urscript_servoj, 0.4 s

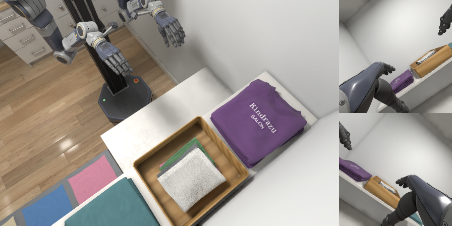R joints -23 7 -15 125 -40 -57 30, 488 -38 558, 74 7 -67, 67 6 74, 96, tips 15 -12 123, 21 105 124, 4 107 126, -12 107 121, -28 104 102. L joints 18 -1 -10 133 19 -49 -15, 492 197 554, 73 -8 -68, -67 7 -74, 96, tips 15 12 123, 21 -106 124, 4 -107 126, -12 -107 121, -28 -105 102. Torso joints 836. Base. Camera 985 -175 1286, -30 22 -93, 59 81 0
servoj([-0.4067, 0.1251, -0.2603, 2.1862, -0.7027, -0.9911, 0.5318]) # right
rq_move(0) # right
set_thumb([0.015, -0.012, 0.123]) # right
set_index([0.021, 0.105, 0.124]) # right
set_middle([0.004, 0.107, 0.126]) # right
set_ring([-0.012, 0.107, 0.121]) # right
set_little([-0.028, 0.104, 0.102]) # right
servoj([0.3221, -0.0157, -0.1764, 2.3154, 0.3401, -0.8586, -0.2555]) # left
rq_move(0) # left
set_thumb([0.015, 0.012, 0.123]) # left
set_index([0.021, -0.106, 0.124]) # left
set_middle([0.004, -0.107, 0.126]) # left
set_ring([-0.012, -0.107, 0.121]) # left
set_little([-0.028, -0.105, 0.102]) # left
set_torso([0.836])
set_base([0.000, 0.000, 0.0000])

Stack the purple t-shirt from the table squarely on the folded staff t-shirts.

halt
